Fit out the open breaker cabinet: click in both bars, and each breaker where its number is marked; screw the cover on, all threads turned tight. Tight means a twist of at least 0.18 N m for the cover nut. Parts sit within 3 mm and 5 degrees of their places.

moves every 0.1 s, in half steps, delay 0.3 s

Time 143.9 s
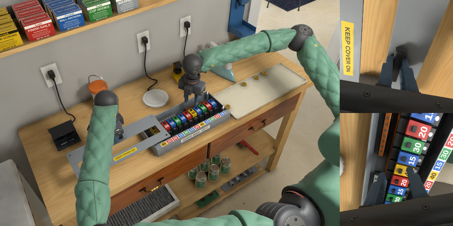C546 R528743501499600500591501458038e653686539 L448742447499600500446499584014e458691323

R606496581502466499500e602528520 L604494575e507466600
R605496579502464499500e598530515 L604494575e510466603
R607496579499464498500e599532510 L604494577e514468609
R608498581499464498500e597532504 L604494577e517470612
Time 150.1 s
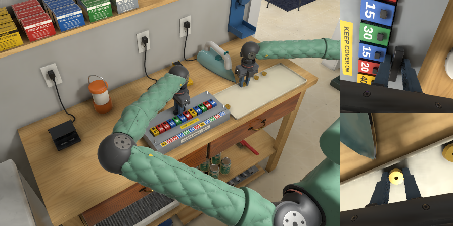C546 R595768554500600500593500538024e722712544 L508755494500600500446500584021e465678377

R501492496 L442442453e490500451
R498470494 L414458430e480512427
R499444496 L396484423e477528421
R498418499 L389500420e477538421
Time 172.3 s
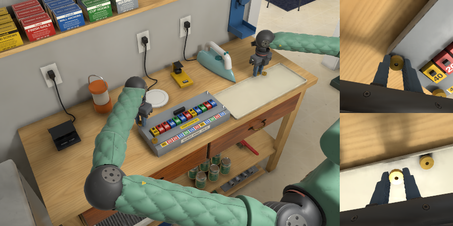C546 R614755568500600500584500554024e737710538 L465753475500600500587500451023e461678349

R420484401500454500500e423486523
R416498394500452500500e418494525
R417500395500452500500e409492523
R417504395498452501500e408492521
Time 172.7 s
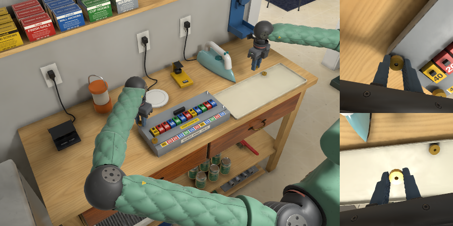C546 R603743554501600500571500571024e726704541 L465753475500600500587500451023e461678349

R419506395498452501500e403494518
R421506396501452502500e398500516
R419508395501452502500e391498512
R423510402498454501500e390502508
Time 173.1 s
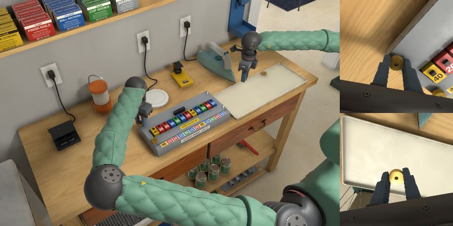C546 R585744532501600500542500591024e708701545 L465753475500600500587500451023e461678349

R426510405498456501500e393504505
R442508423500466500500e411506502
R461504445500476500500e433506499
R481500472499486502500 L501500498500498500500
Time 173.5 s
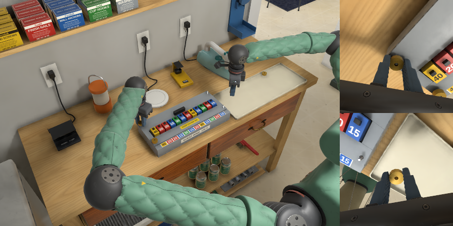C546 R568746510501600500507500600024e686700547 L465753475500600500587500451023e461678349

hold
R504498501500500500500 L502500499
hold
hold
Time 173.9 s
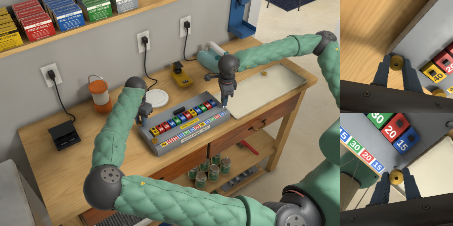C546 R560748500500600500492500600024e678700547 L465753475500600500587500451023e461678350

R502500499
R504504499
R504508499
R502508499
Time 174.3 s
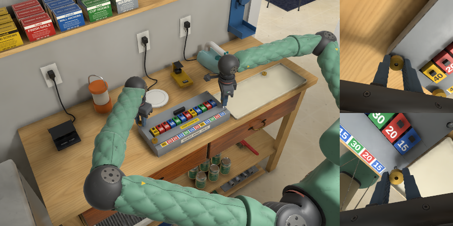C546 R560748500500600500492500600024e677700546 L465753475500600500587500451023e461678349

R502508499
R502510499
R502510499
R502510499
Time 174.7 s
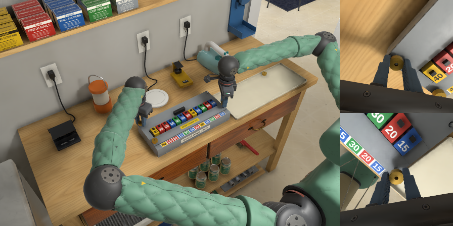C546 R560750500500600500492500600024e677702547 L465753475500600500587500451023e461678349

R504508499
R504508499
R502508499
R502506499
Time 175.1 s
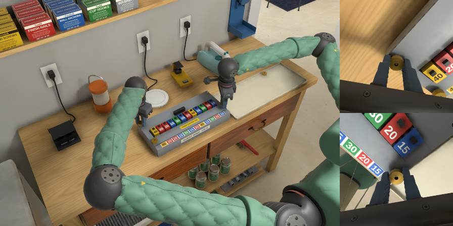C546 R560753500500600500492500600024e677703547 L465753475500600500587500451023e461678349

hold
hold
R502502499500546500500e496498499 L501500498500544500500
R502502499500590500500 L501500498500590500500
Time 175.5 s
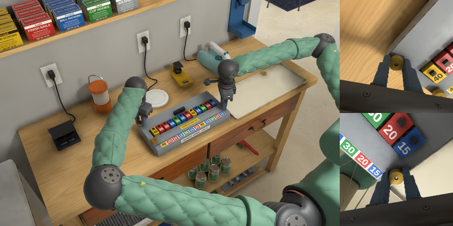C546 R560754500500600500492500600024e677704547 L465753475500600500587500451023e461678350

R501502498500610500500e499484496 L501500498500608500500e491526511
R501502498501610502500 L501500498500610500500
R501502498501612502500e499482496 L501500498500612500500
R501502498500612500500 L501500498500614500500
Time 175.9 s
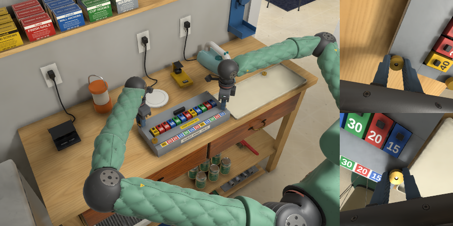C546 R560754501500600500542500591024e678701547 L465753475500600500553500415023e460681349

R501502498500610500500e494482495 L501500498500610500500e494520514
R501502498498612501500 L501500498500612500500
R501502498499610502500e496484495 L501500498500610500500
R499502498500612500504 L501500498498612501500
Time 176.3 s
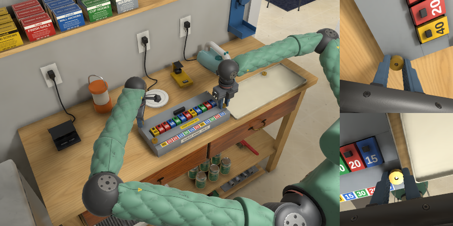C546 R561754501501600500595499531023e678695545 L465754475500600500473500404023e458686348

R499502498500614500500e492480494 L501500498500612500500e494518516
R499502498501614502500 L501500498500614500500
R499502498501610502500e494478493 L501500498500612500500e496516516
R499502498501610502500 L501500498500610500500
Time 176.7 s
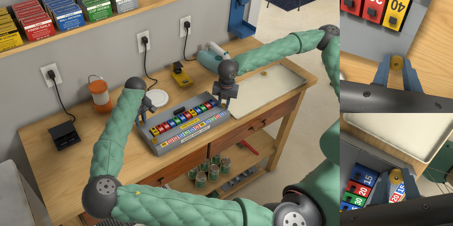C546 R561754500501600500588499452023e678690544 L465754475500600500412500453023e457689348

R499502498501614502500e493476492 L501500498500612500500
R499502498501614502500 L501500498500614500500
R499502498500612500500e491474490 L501500498500614500500e496516516
R499502498500610500500 L501500498500610500500
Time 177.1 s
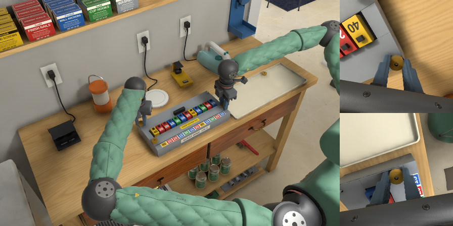C546 R561754500500600500526500404023e679683542 L465754475500600500405500531023e456693348

R498502499501610502500 L501500498500610500500e498512513
R498502499500610500500e488472487 L501500498500610500500
R499502498500612500500 L501502498501612502500
R499502498502610501500 L501502498500610500500
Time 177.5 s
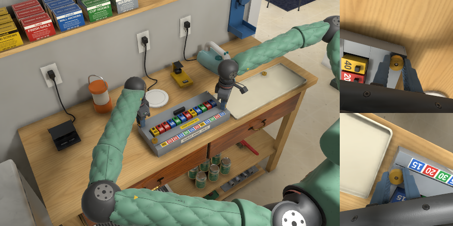C546 R561754500500600500448500415023e679677539 L465754475500600500458500591023e455695348

R499502498502612499500e487466483 L501502498500612500500e496516514
R499502498500612500500 L501502498500612500500
R499502498500612500500e484464480 L501502498500612500500
R499502498500612500500 L501502498500610500500
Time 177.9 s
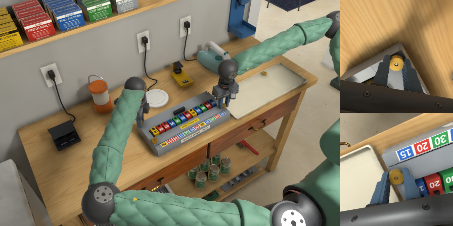C546 R561754500500600500402500479023e678668535 L465754475500600500537500593023e454698348

R499502498501612502510 L501502498500612500510e498512513
R500502500501578502508 L501502498500578500508
R500502500500538500500 L501502498500536500500
L502498499
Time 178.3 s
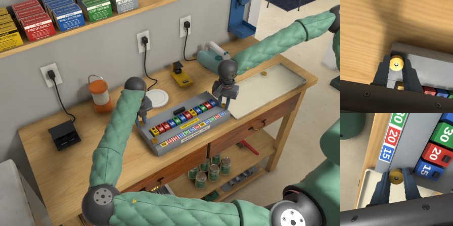C546 R561754500500600500417500556023e677659530 L465754475500600500593500538023e454701349

R504496499501498502500
R506494498501466502500 L506492500501468502500
R506490498500424500500e496536520 L504494499501424502500e502494512
R504492499500398500500e497546526 L502496499500396500500
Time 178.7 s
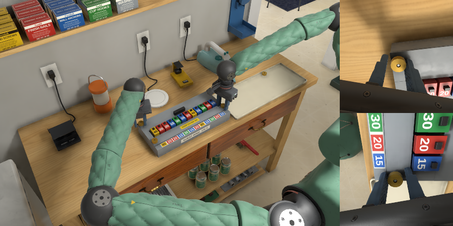C546 R560755500500600500427500568031e677658529 L465755475501600500597500523031e454701348

R502496499500390500500e496552528 L502498499500388500500
R502498499500388500500 L502498499500390500500
R502500499500388500500e493550525 L502496499500390500500e502492514
R502498499500388500500 L504496499500388500500
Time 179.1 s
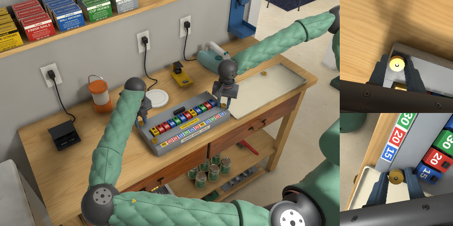C546 R560754500500600500400500508031e678665534 L465754475500600500562500579031e454699349

R504496499500390500500 L504496499500388500500e503492516
R504498499500388500500e493546519 L504498499500388500500
R502498499500388500500 L502496499500388500500
R502498499500390500500e492542517 L502496499500390500500e503490512
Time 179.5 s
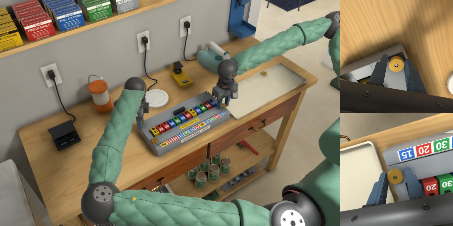C546 R560754500500600500426500432031e679674538 L465754475500600500485500599031e455696349

R502500499498386501500 L502498499500386500500
R504498499498390501500e494538514 L504496499501390502500e504486513
R504498499501390502500 L504496499501388502500
R504498499501390502500 L504494499500388500500
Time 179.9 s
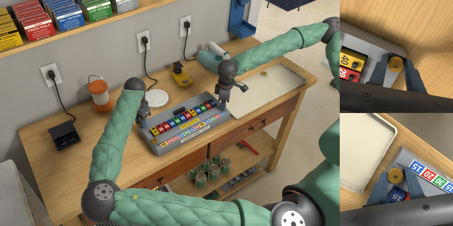C546 R560754500500600500501500400031e679682541 L465754475501600500417501556031e455694349

R502498499500388500500e489538512 L504498499500388500500e505488515
R502498499500386500500 L502498499500388500500
R502498499500388500500e490532509 L502494499500388500500e505484515
R502498499500388500500 L502496499500388500500
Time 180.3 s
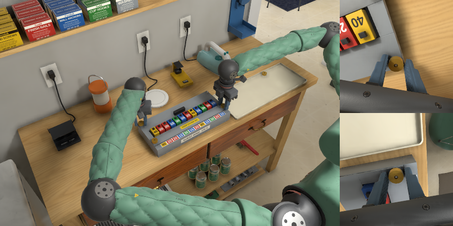C546 R560754500500600500573500432031e679689543 L465754475500600500403500476031e456691348

R502496499500386500500 L504494501500386500500e505484517
R504498499500386500500 L504498499500388500500
R504498499500388500500e492530507 L502496499500388500500e507482517
R504498499500388500500 L502496499498386501500
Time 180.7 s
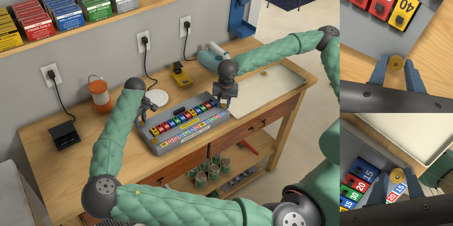C546 R560754500500600500600500508031e678694545 L465754475501600500451500413031e457687348

R502498499500388500500e489528505 L504494499498386501500
R502498499500388500500 L504496499500388500500
R502498499500390500500e491528505 L502498499501390502500e507482517
R502498499500388500500 L502498499500390500500
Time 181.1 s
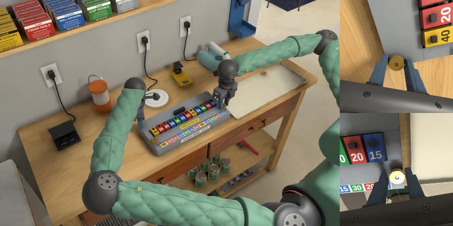C546 R560754500500600500561500579031e678700546 L465754475500600500533500405031e459683349

R504496499500408500484 L504494499500410500484
R504498499500452500500 L504496499500452500500
L502496499500486500500
hold
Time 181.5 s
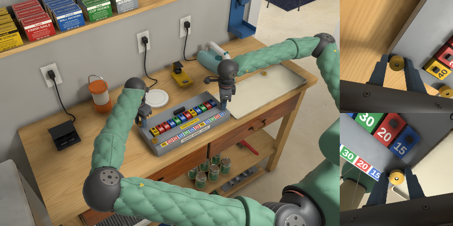C546 R560754500501600500489500599031e677705547 L465754475500600500589500454031e460679349

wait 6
R504498499
R506498498
hold
hold
R506498498500544500500e498494499 L502498499500546500500e496508516
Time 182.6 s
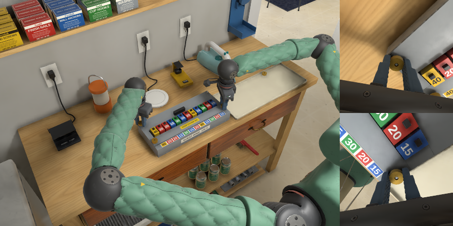C546 R560754500500600500483500599023e677705547 L465754475500600500591500459023e460679349

R506500498500590500500 L502498499500592500500
R506500498500610500500e499482496 L502498499500610500500
R506500498500612500500 L502498499500612500500e492524515
R506500498500612500500 L502498499500614500500
R506500498500614500500 L502498499500614500500
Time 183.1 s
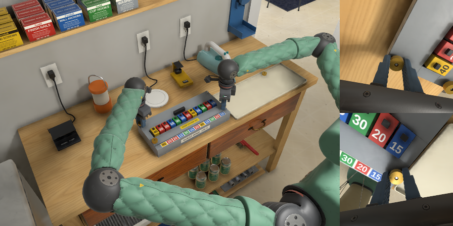C546 R560754501500600500535500594023e678701547 L465754475500600500559500419023e459681349

R506500498500614500500e494482495 L502498499500612500500e494522514
R503500497500614500500 L502498499500614500500
R503500497500610500500e492480494 L502498499500610500500
R503500497500612500500 L502498499500610500500
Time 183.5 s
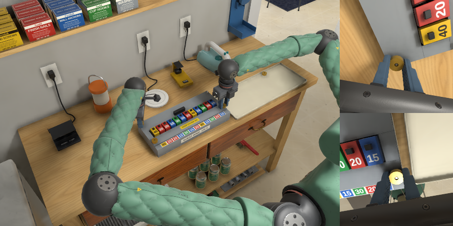C546 R560754501500600500593500537023e679696546 L465754475500600500479500402023e458686349

R503500497500612500500e494480493 L502498499500610500500e494520514
R503500497500612500500 L502498499500612500500
R503500497500614500500e493476492 L501498498500614500500e496516514
R501500498500610500500 L501498498500610500500
